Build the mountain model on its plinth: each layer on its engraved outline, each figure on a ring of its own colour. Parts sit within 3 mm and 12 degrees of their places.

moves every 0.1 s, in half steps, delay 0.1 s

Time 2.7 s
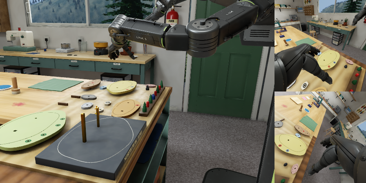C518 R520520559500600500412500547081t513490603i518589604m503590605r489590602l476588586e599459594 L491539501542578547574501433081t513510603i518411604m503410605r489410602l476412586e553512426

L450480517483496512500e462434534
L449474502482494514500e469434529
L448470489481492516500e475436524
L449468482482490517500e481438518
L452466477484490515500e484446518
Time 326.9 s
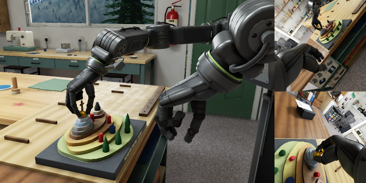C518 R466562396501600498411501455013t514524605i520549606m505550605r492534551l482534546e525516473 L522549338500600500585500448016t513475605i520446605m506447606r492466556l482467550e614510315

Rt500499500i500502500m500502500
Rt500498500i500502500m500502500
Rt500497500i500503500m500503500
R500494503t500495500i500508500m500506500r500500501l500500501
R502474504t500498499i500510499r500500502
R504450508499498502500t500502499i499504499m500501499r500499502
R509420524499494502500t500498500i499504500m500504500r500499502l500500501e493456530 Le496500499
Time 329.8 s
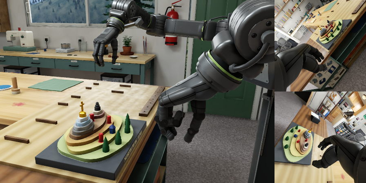C518 R479536442500600500435500424044t512511605i520568605m505568605r492534555l482533550e529507525 L522549338500600500585500448016t513475605i520446605m506447606r492466556l482467550e614510315

done
